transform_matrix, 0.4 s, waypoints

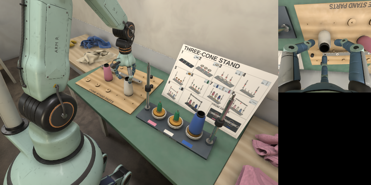R 373 19 907, 0 0 -100, 57 82 0, 60, tips 0 -38 146, 33 19 146, -33 19 147. Base. Camera -157 -409 1397, 62 42 -66, 55 -84 -1
matrix: -0.819 0.573 0.001 0.373 0.573 0.819 0.004 0.019 0.001 0.004 -1.000 0.907; gripper: 0.060; thumb: 0.000 -0.038 0.146; index: 0.033 0.019 0.146; middle: -0.033 0.019 0.147
base: 0.000 0.000 0.000

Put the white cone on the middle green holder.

matrix: -0.820 0.573 0.002 0.373 0.573 0.820 0.004 0.019 0.001 0.004 -1.000 0.873; middle: -0.033 0.018 0.147
